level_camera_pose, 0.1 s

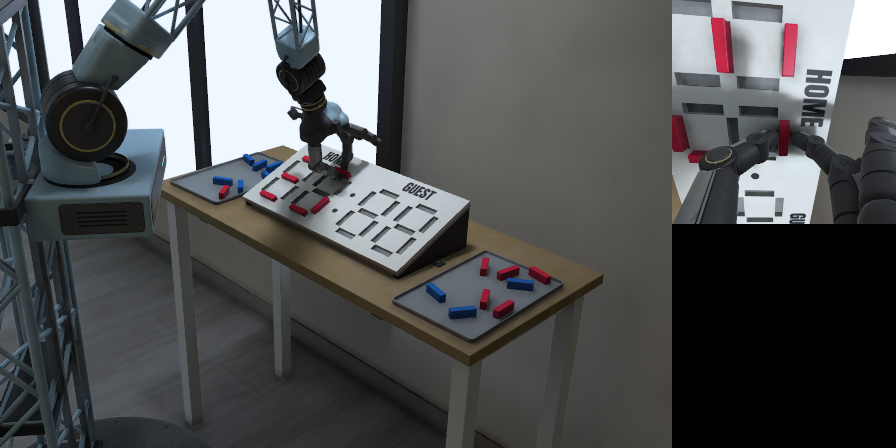R 12 709 1819, 30 92 27, 66 -40 63, 13, tips 0 -19 176, 30 113 167, 0 18 178, -30 111 167. Base. Camera 822, 0 43 90, 100 -1 0
R503677705530592527566460563013t500500500i500500500m500500500r500500500 B500500500

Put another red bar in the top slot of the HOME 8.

R502676705530592527566460563029t500490500i500506495m500508500r500507495
